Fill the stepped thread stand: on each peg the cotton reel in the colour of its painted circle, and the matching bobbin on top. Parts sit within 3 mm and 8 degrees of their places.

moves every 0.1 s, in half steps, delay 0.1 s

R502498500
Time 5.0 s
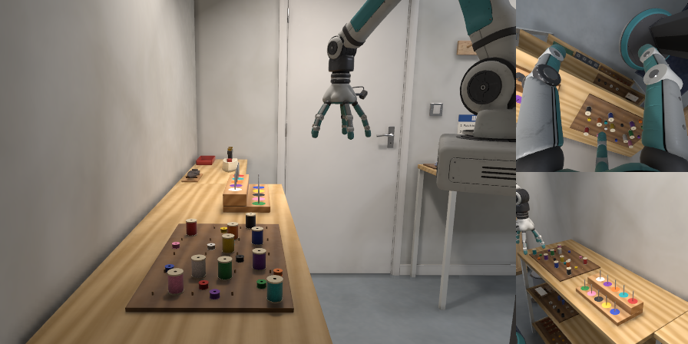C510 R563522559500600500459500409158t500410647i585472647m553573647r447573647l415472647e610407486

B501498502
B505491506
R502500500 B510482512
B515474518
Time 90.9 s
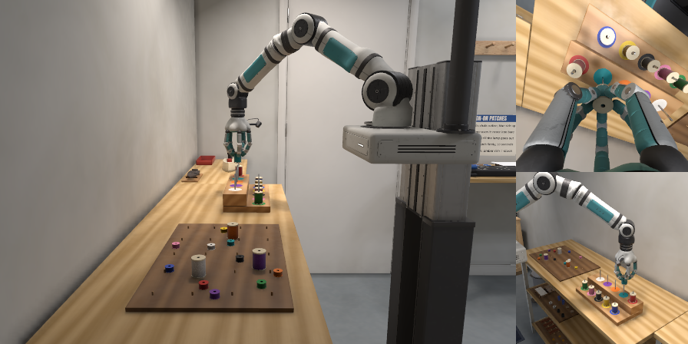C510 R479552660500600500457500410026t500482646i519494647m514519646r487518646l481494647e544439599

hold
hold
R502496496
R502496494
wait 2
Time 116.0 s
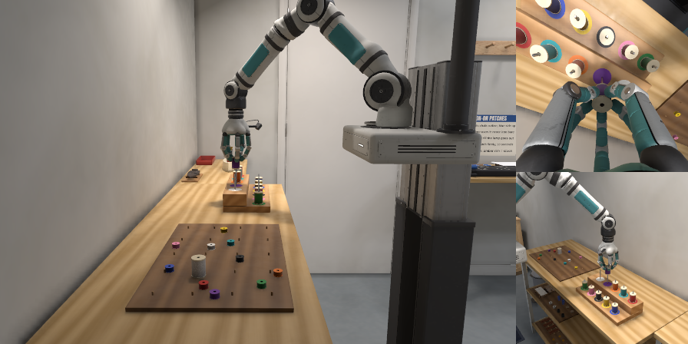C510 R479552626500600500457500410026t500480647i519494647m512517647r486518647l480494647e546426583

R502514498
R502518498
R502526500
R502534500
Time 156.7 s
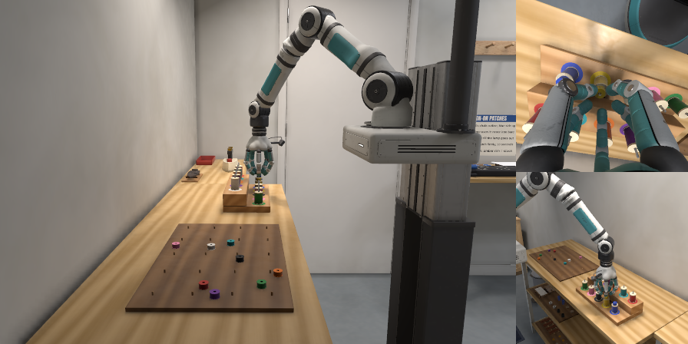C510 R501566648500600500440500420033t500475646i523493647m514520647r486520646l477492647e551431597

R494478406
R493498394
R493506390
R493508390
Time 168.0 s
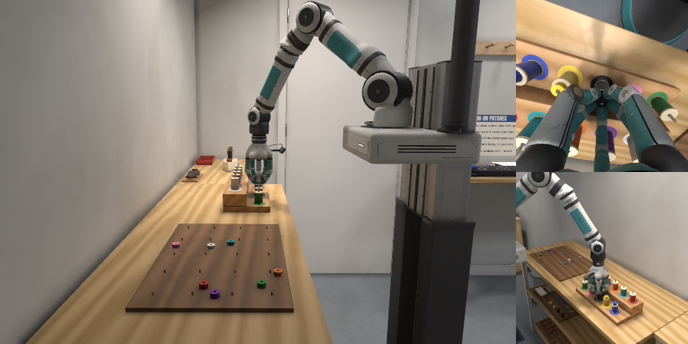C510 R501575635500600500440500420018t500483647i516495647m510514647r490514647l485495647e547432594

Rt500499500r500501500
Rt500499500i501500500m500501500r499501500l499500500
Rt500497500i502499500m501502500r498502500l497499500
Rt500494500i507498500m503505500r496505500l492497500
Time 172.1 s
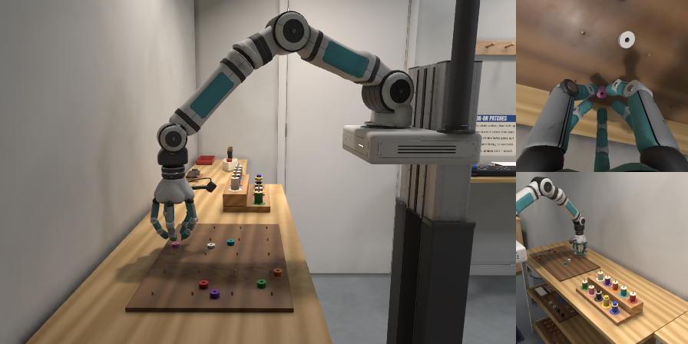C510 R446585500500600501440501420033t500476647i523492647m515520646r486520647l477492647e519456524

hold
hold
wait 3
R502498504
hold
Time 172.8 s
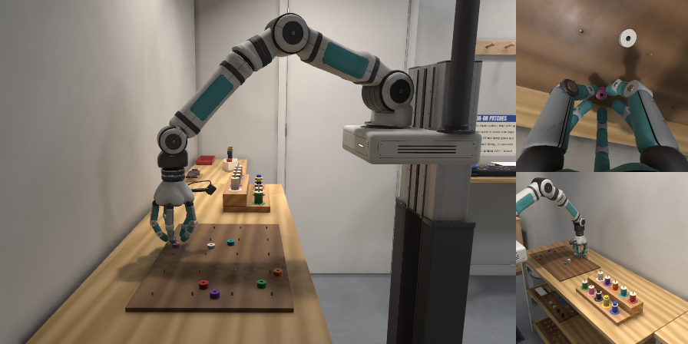C510 R446585500500600500440500420033t500476647i523492647m515520646r486520647l477492647e519455525

R502498504
hold
hold
R504510502t500504500i496501500m499498501r502497500l503501500
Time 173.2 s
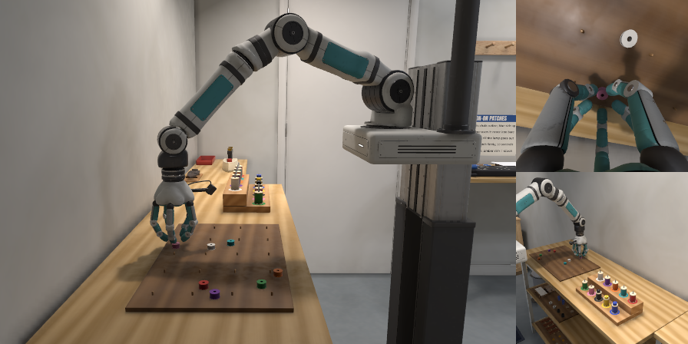C510 R446586501500600500440500420033t500476647i523492647m515520646r486520647l477492647e519455525

R504520502t500506500i494502500m498497501r503495500l505502500
R504522502m497496500r503495500l505502500
R502516502t500506500i494502500m496495500r504495500l505502500
R502508502t500506500i494502500m496495500r504495500l505502500
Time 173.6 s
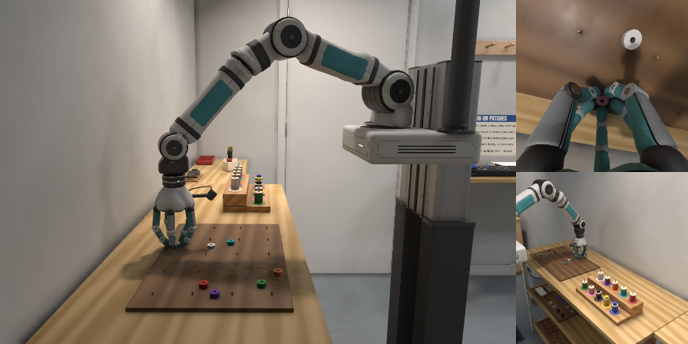C510 R446590501500600500440500420022t500482647i518494647m512517647r489515647l481494647e518458524

Rt500506500i494502500m496495500r504495500l505502500
Rt500501499i498501499m496495499r501499499l506502499
Rm499499499l506502500
Rt500506497i493502496m496495497r505494496l505501497
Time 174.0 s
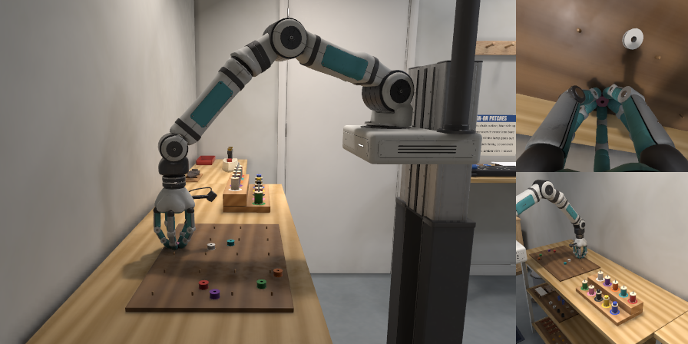C510 R446590501500600500440500420018t500483647i516495648m510514648r489514648l485495648e518459524

R504498504t500510496i488504494m494492494r508490494l508503494
R506484508t500510496i487504494m493490494r508489494l509503494
R508468516
R521464541
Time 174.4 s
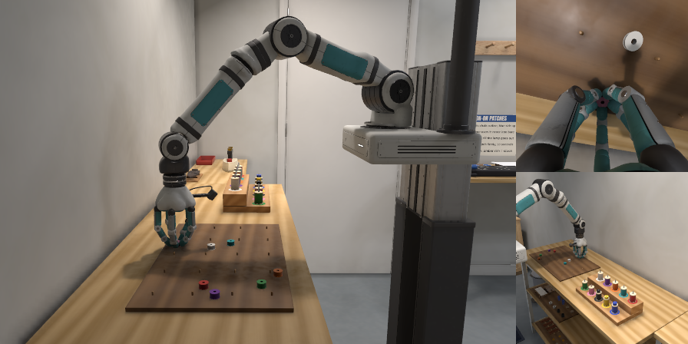C510 R447587502500600500440500420016t500485647i514495647m510514647r490514648l486496647e519455525

R536470571i489505494
R542476589l510502495
R546480597
R548480597
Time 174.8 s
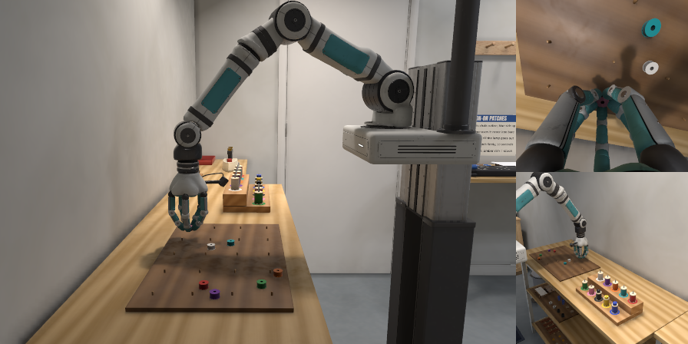C510 R455582521500600500440500420016t500485647i514495648m510514647r490514648l486496647e523444535

R548478597
R548480597
R548480599
R548480599
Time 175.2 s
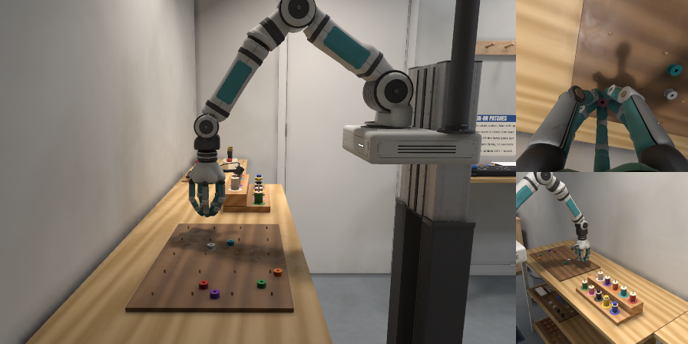C510 R465578542500600500440500420016t500485647i514495648m510514647r490514648l486496647e528434546

R548480597
R548480597
R548480597
R548480597
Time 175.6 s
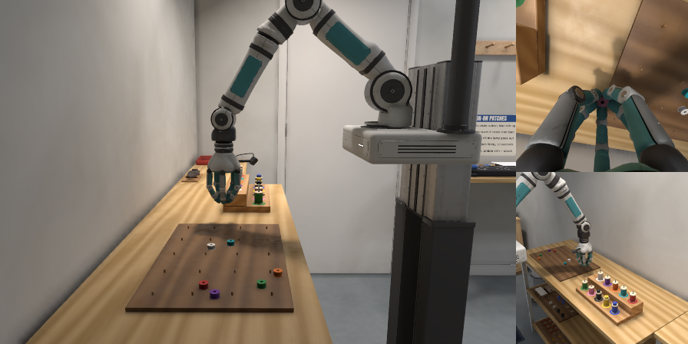C510 R476574564500600500440500420016t500485647i514495648m510514647r490514648l486496647e534428557

R548480599
R546480599
R546480597
R548480595
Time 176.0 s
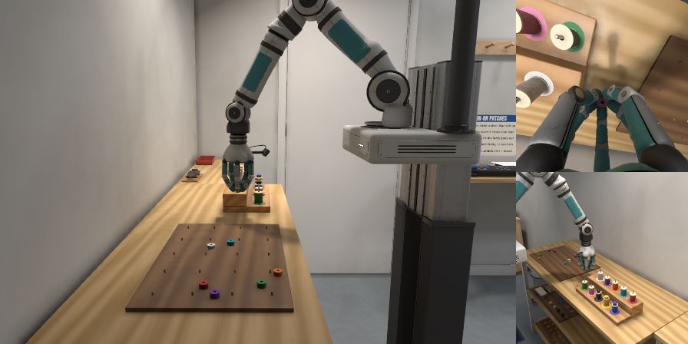C510 R486570586500600500440500420016t500485647i514495648m510514647r490513648l486496647e541423568

R548480597
R548480597
R548482595
R542490583
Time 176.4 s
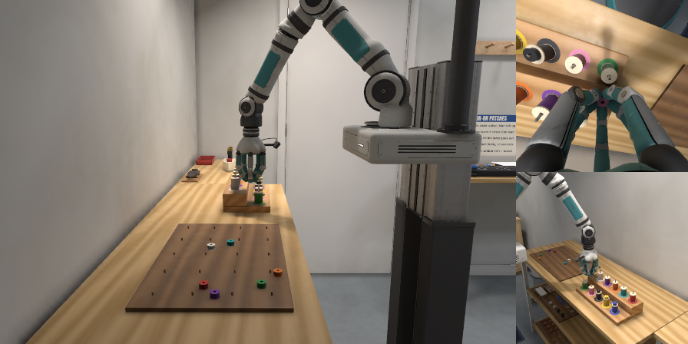C510 R496565608500600500440500420016t500485647i514495648m510514647r490513648l486496647e549421577

R536502569
R523516543
R510524520
R504516504
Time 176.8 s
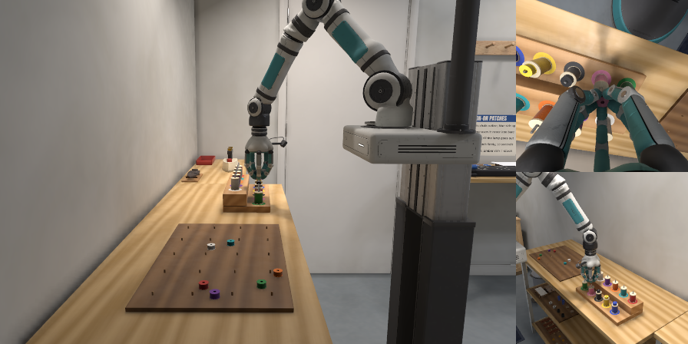C510 R501569618500600500440500420016t500485647i514495648m510514647r490513648l486496647e549423584

hold
R502498498
hold
hold
hold
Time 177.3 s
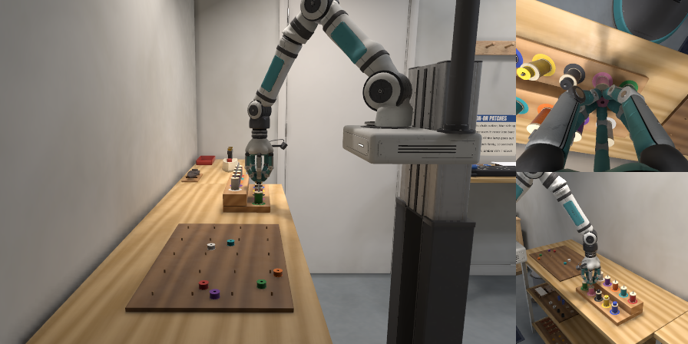C510 R501569618500600500440500420016t500485647i514495648m510514647r490513648l486496647e549424584

R502498498
R502498496
hold
Ri489506494m493490494r508490494
hold
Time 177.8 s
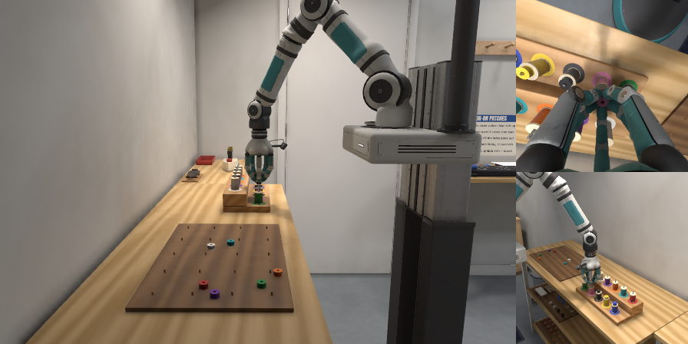C510 R501569618500600500440500420016t500485647i514495648m510514647r490513648l486496647e549424584

hold
R502502500
R502506500
R502508502
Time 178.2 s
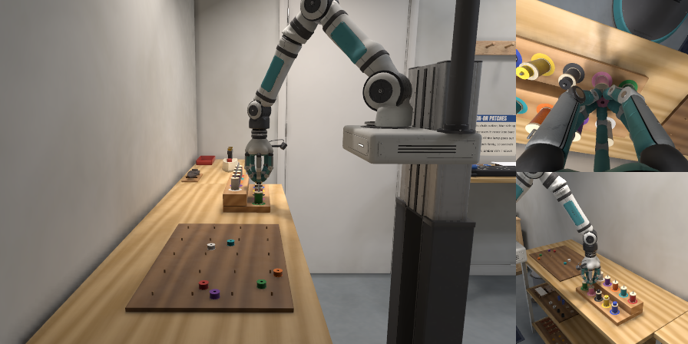C510 R501570618500600500440500420016t500486647i514496648m509514647r490514648l486496647e549424584

R502510502
R502510500
R502508498
R502508498
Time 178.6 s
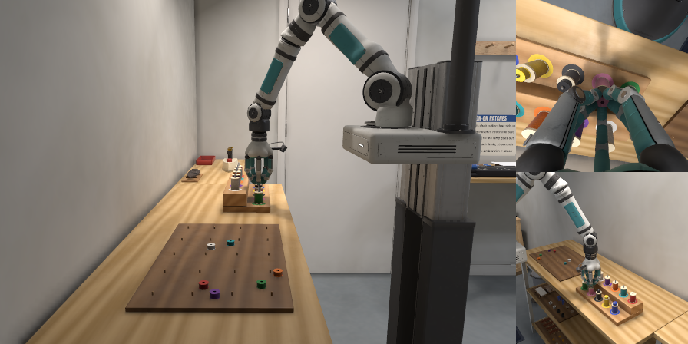C510 R501572618500600500440500420016t500486647i514496648m509514647r490514648l486496647e547426585

R502510500
R502510500
R502508500
R502504500
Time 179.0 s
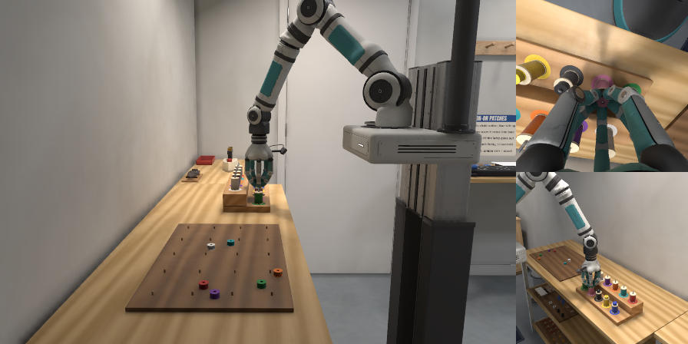C510 R501575618500600500440500420016t500486647i514496648m509514647r490514648l486496647e546427586

hold
hold
Rt500506497i492504495m495492495r507492495l508502496
Rt500502500i497501499m498497499r502497499l503501499
Rt500499500i501500500m500501500r500501500l499500500
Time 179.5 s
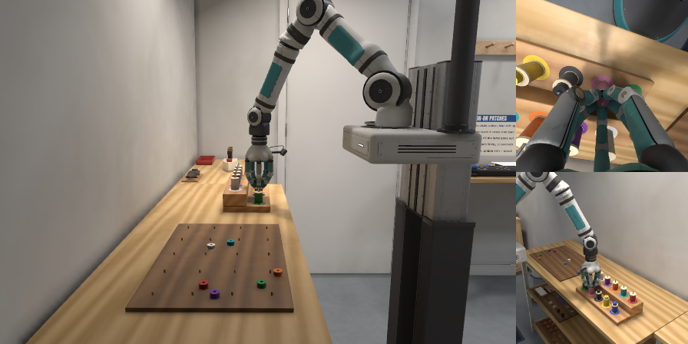C510 R501575618500600500440500420017t500485648i515496648m510514647r490514648l485496647e546427586

hold
Rt500499499m500501499r499501499l499500499
R502500500i501500499m501501499
Rt500497500i503499500m502502500r498502500l497499500
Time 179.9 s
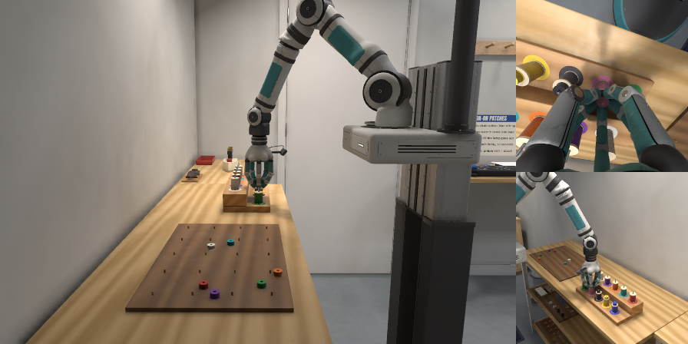C510 R501575618500600500440500420020t500483647i516495648m510516647r489515648l484496647e546427586

Rt500494500i507498499m504504500r496505500l494498500
Rt500492499i508497499m504505499r496505499l493497500
R502498498i505498499m503503499r498503499
Rt500497500
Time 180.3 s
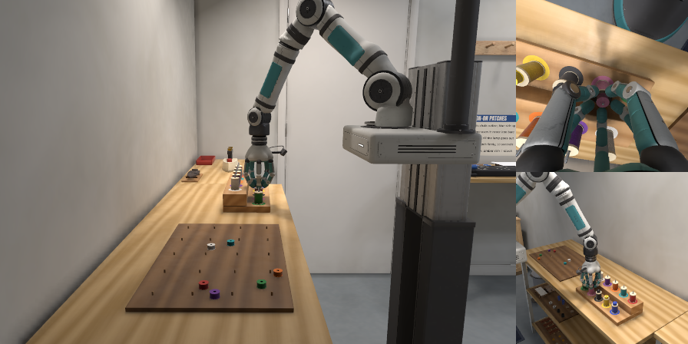C510 R501575618500600500440500420032t500476646i523493646m514520646r485520647l478493646e546427586

hold
R502496500
R502480500
R502464494
R503460466
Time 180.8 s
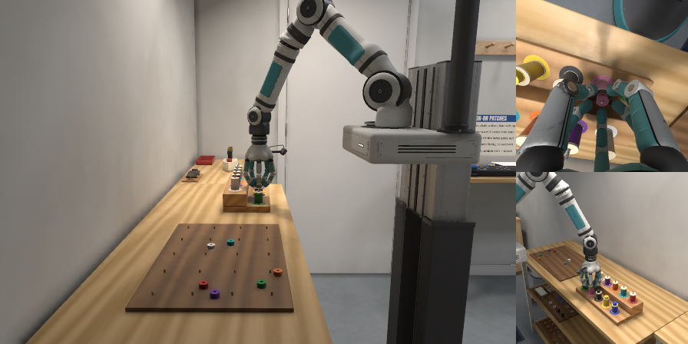C510 R501573618500600500440500420034t500475647i523493646m515520646r485520647l477493647e548425584

R502466436
R500482412
R501500398
R503508394
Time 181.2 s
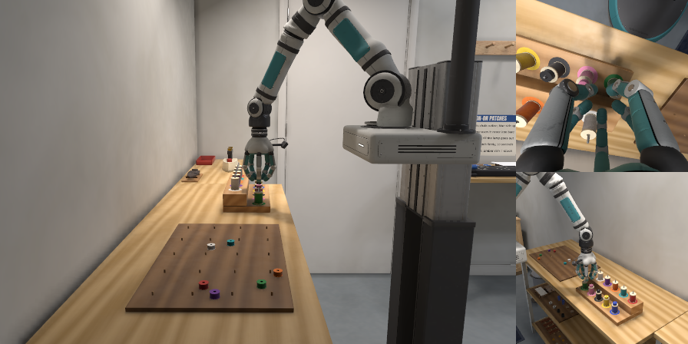C510 R501567603500600501440501420034t500475647i523493646m515520646r485520647l477493647e550419574

R501510396
R501510396
R501508396
R501508396
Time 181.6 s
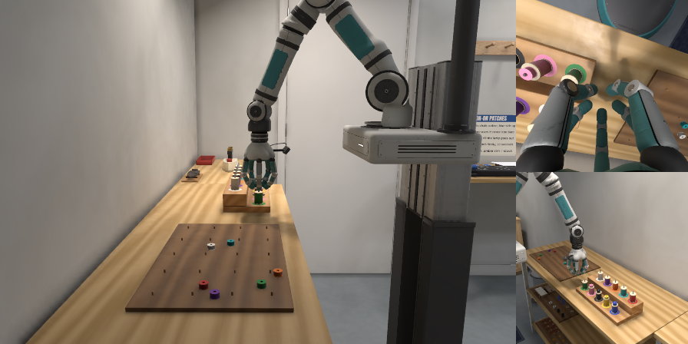C510 R501570579500600501440501420034t500475647i523493646m515520646r485520647l477493647e548418563

R503510394
R503510394
R501508396
R501508398
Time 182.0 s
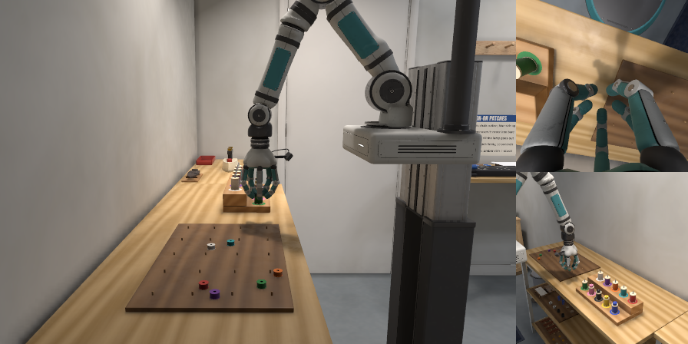C510 R502572555500600501440501420034t500475647i523493646m515520646r485520647l477493647e546418551

R501510396
R499510396
R499510396
R501510396
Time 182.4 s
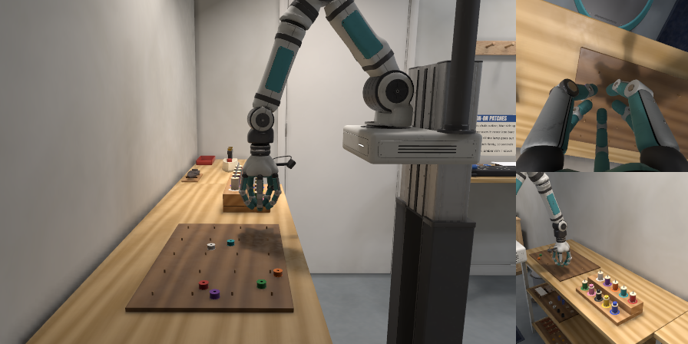C510 R502575531500600501440501420034t500475647i523493646m515520646r485520647l477493647e544420538

R501508398
R501508398
R501508396
R501510396
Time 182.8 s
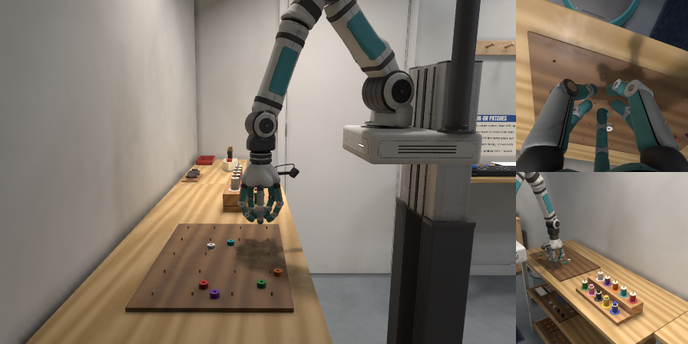C510 R502577508500600501440501420034t500475647i523493646m515520646r485520647l477493647e544424525

R499510398
R499508398
R501508398
R501508396
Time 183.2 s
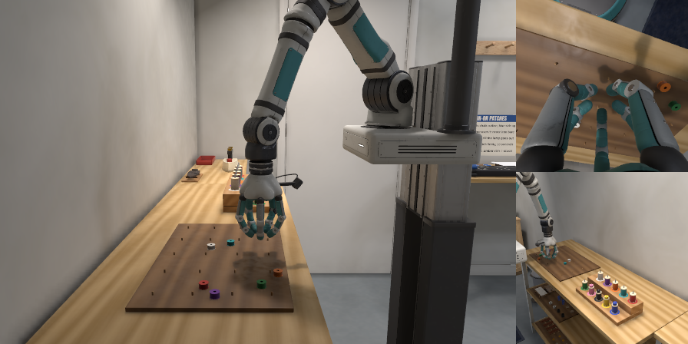C510 R502579484500600501440501420034t500475647i523493646m515520646r485520647l477493647e544429512

R501508398
R501508398
R501510400
R502510410
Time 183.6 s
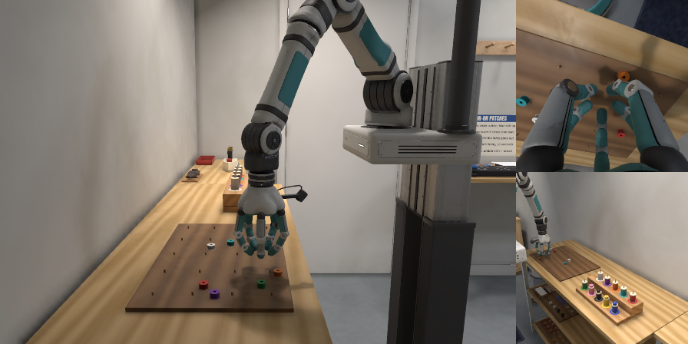C510 R502582461500600501440501420034t500475647i523493646m515520646r485520647l477493647e546437500

R502508424
R503510450
R501514472
R502508490
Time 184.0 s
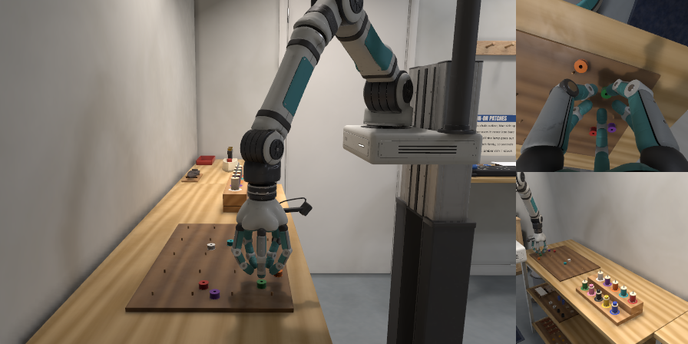C510 R503585446500600501440501420034t500475647i523493646m515520646r485520647l477493647e546444494

R502502500
hold
hold
hold
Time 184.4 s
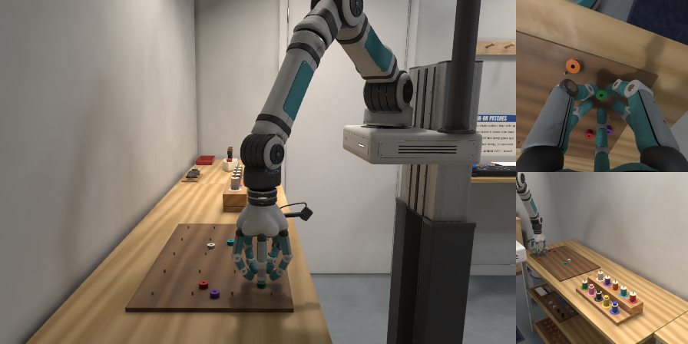C510 R503586445500600500440500420034t500475647i523493646m515520646r485520647l477493647e546444493

hold
R500496504
hold
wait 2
R504510502t500504500i497501500m498498500r502497500l503501500
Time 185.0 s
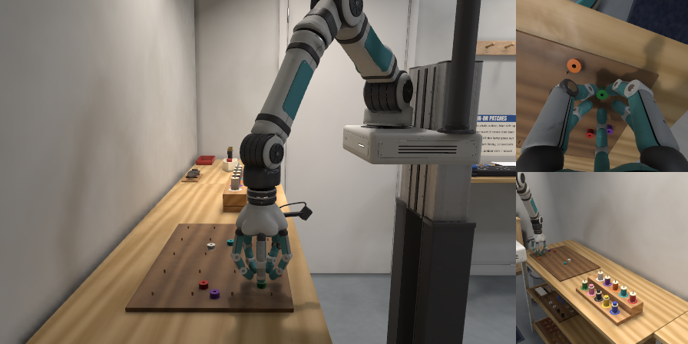C510 R502585445500600500440500420034t500475647i523493646m515520646r485520647l477493647e546444494

R504522504t500506500i496501500m497496500r503496500l505501500
R504522504t500506500i495501500r503496500
R502516502t500506500i495501500m497496500r503496500l505502500
R502508502t500506500i495502500m497496500r503496500l505502500
